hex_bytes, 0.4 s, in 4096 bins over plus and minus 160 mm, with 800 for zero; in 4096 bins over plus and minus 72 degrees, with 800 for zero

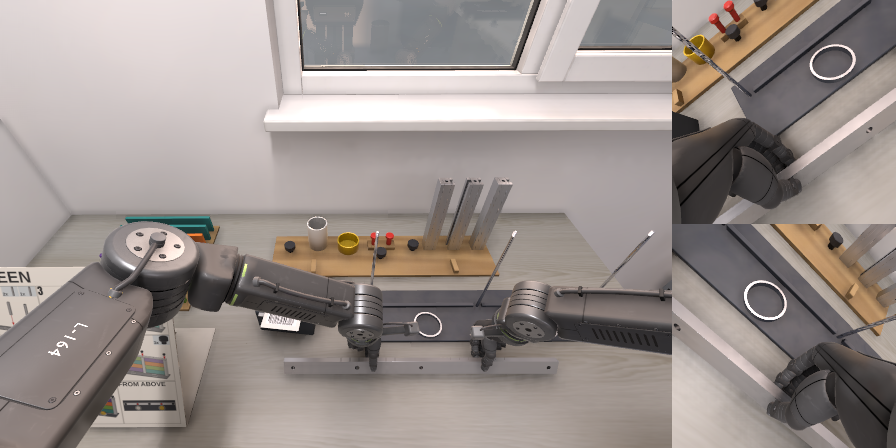R 287 637 283, 0 90 -44, 0 44 90, 7, tips 13 29 105, 20 48 106, 5 48 106, -8 36 47, -19 35 43. L 71 636 284, 12 89 -43, 0 -43 -90, 7, tips 13 -27 104, 21 -47 105, 6 -47 105, -8 -36 47, -18 -35 43. Base. Head 0 43. Camera 663, 0 68 73, 100 0 0

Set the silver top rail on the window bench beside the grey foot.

7F9815817800800800FFF7DA78D83F80882D81D80684582B8008008008008008008027F281E800800800FFF80B87283180F7D18188057D681A800800800800800800800800800800800
